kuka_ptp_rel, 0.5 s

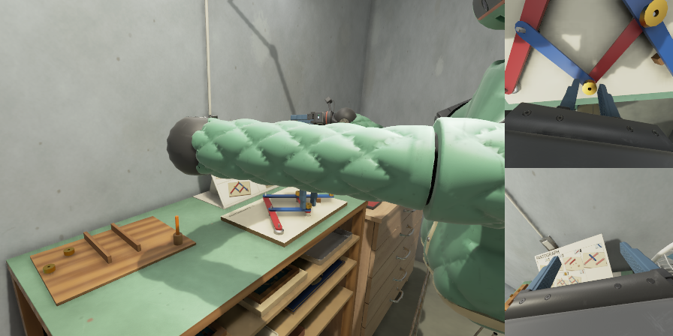R joints -28 57 47 127 49 -34 -145, 623 -668 1183, 100 -3 -7, -5 -97 -23, 110. L joints 90 -2 -99 107 -93 81 71, 485 -298 940, -1 0 -100, -62 -79 1, 34. Torso joints 686. Camera 308 676 1345, 35 -89 -28, -93 -37 0

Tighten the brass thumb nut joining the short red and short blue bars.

R: PTP_REL {A1 0.02, A2 -0.15, A3 -0.12, A4 -0.01, A5 -0.06, A6 0.10, A7 -0.12}
L: PTP_REL {A1 -0.91, A2 0.18, A3 0.50, A4 0.07, A5 -0.85, A6 0.67, A7 46.03}
L: GRIP(0.4)
SET_torso({t1 1.7})
